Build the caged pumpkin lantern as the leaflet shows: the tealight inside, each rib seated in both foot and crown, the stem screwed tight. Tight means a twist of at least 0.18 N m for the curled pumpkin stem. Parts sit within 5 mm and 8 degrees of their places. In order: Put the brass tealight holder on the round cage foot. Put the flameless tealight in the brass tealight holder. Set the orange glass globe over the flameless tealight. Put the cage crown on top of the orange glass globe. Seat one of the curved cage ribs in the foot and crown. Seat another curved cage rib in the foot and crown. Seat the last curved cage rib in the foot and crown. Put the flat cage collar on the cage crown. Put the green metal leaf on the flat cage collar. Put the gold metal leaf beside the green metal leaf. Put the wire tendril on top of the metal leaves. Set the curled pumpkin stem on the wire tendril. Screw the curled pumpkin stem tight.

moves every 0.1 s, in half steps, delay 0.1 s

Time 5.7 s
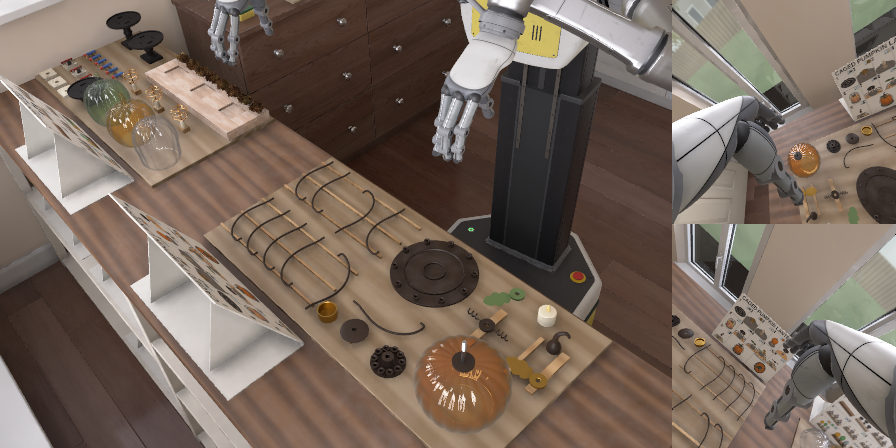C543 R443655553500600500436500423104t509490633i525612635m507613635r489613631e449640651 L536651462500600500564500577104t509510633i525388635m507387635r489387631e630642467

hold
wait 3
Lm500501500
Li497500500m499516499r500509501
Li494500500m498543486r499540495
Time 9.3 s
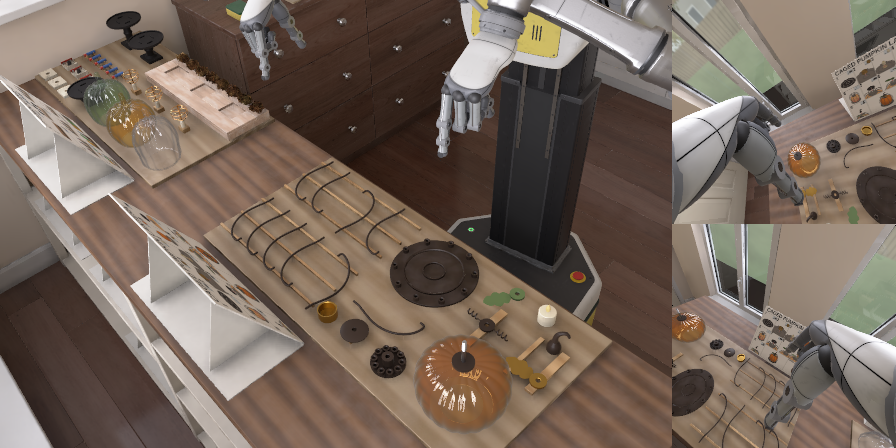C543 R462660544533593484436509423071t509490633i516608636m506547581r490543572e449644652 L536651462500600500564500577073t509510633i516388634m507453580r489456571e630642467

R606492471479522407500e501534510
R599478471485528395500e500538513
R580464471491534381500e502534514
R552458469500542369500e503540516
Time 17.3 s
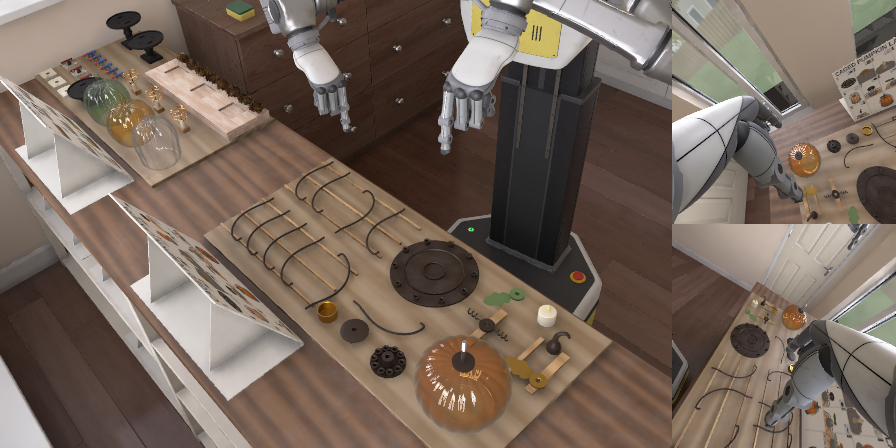C543 R480694546500600501546500411067t509493634i516607636m506547581r490543572e452681644 L537650462500600500564500577066t509506634i516393635m507453580r489456571e632640467

R490538430498522501500t502510500i500490500 L543570498500496500500t502489500i500511497
R490556420498526501500t502509497i500490496 L547590497500496500500t502490497i500510494
R490566420498526501500t502509494i500490493 L546598498501496502500t502490494i500510491
R488568421498526501500t502510492i500491491 L545598501501496502500t502490491i500509491
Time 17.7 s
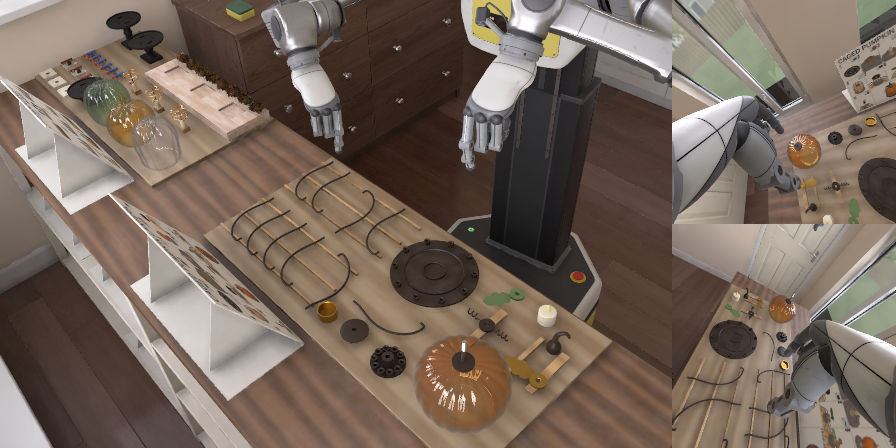C543 R478702531501600501532500405048t511506634i516594635m506547581r490543572e454686633 L545664462500600499562500579046t511493633i516409633m507453580r489456571e644645468

R488570424498526501500t501505495i500496495 L545598501500496500500t503490491i500504495
R489570422497526503500t501505495i500496495 L545598501500496500500t501496495i500504497e550560513
R487570422497526503500t500504500i500496500m500500499r500500499 L545600501502496499500t500498497i500503499e547558515
R487570422497526503500t501515498i502485497m500500497r500500497 L544600499502496499500
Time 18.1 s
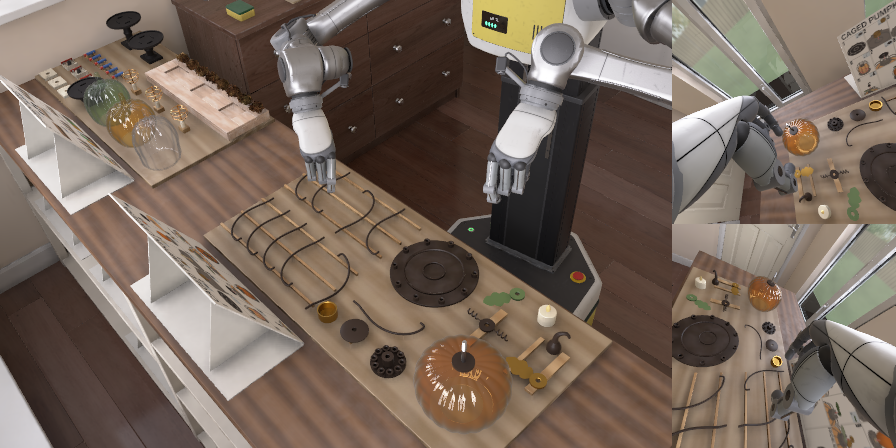C543 R475717514501600501513501401034t514515626i516586627m506547581r490543572e460695621 L555686462500600500559501581029t514481623i516417624m507453580r489456571e657657470

R488570421497526503500t500500499i500500499m500501500r500501500 L544600499500494500500t500499499
R489570422497526503500t499503500i500497499m501500500r500501500 L545600501t500497500
R488570424498524504500t499496498i499505499m500500502r500500501 L545598501500496500500t500499501i501502499
R486572425498524504500t500497499i500504500 L544598499500496500500t500495500i501507498m500500498r500500498
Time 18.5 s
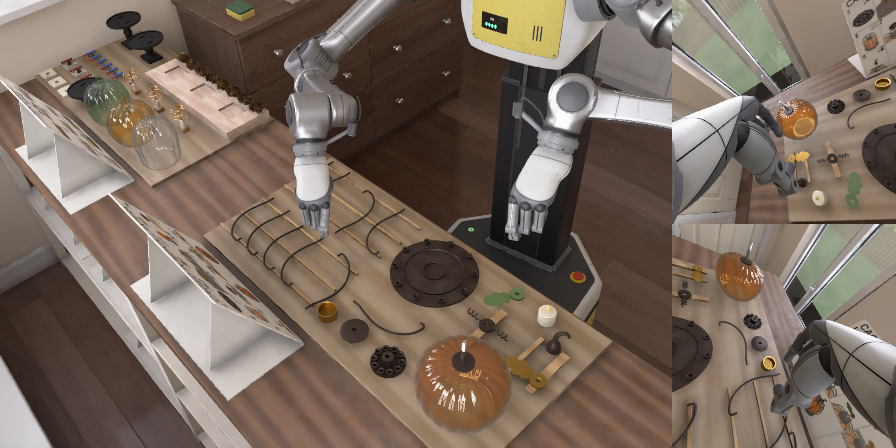C543 R473732496501600501494501400026t515521625i517580625m507547580r490544571e468702607 L564708461500600500556500583028t515481622i517420624m507453580r489456571e668668475

R486574428497524503500t500497498 L543598501500496500500t500499500i500499500m499500500r501500500
R489580434497524503500i500503500 L541600502500496500500t500497499i500502500m500500499r500500499
R492580447497520503500 L538600502498496501500t500501499i499496501m500500501r500500501e529542528
R493578461497514503500 L535600502497496500500t500501500
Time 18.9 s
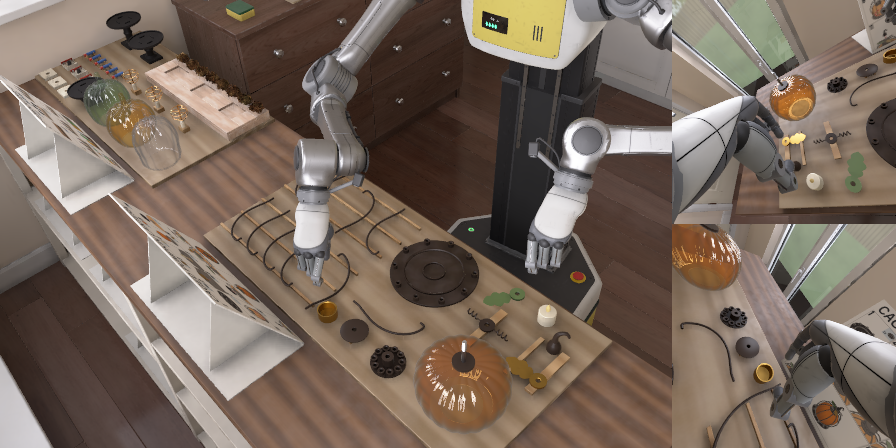C543 R470749480501600501476501403031t514518623i517583625m506547581r490543571e479706592 L574730461500600501554499584024t515478622i517422623m507453579r490456571e677678481

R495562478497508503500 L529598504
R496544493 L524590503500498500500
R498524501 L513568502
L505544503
